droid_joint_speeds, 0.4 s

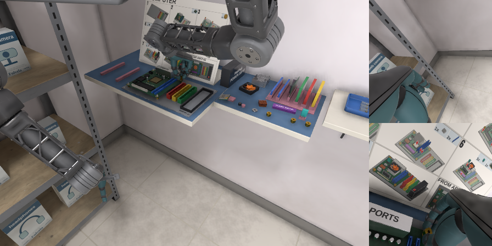R joints 25 24 -65 93 -4 -91 102, 461 -125 914, 0 0 -100, 75 -66 0, 6, tips 15 36 124, 24 57 125, 6 57 124, -10 42 57. L joints -9 7 -83 44 -47 -63 145, 75 112 632, -1 0 -100, -88 -48 1, 96, tips 15 12 123, 21 -106 124, 4 -106 125, -13 -107 122. Torso joints 577. Camera -372 -267 1364, 76 11 -64, 15 -99 0

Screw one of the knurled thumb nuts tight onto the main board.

[0.03, 0.21, -0.11, 0.14, 0.04, 0.37, -0.35, 0.87, -0.004, -0.046, 0.013, 0.005, 0.032, 0.008, 0.001, 0.027, 0.008, 0.000, 0.000, 0.003, 0.00, 0.00, 0.00, 0.00, 0.00, 0.00, 0.00, 0.00, 0.000, 0.000, 0.000, 0.000, 0.000, 0.000, 0.000, 0.000, 0.000, 0.000, 0.000, 0.000, 0.000]
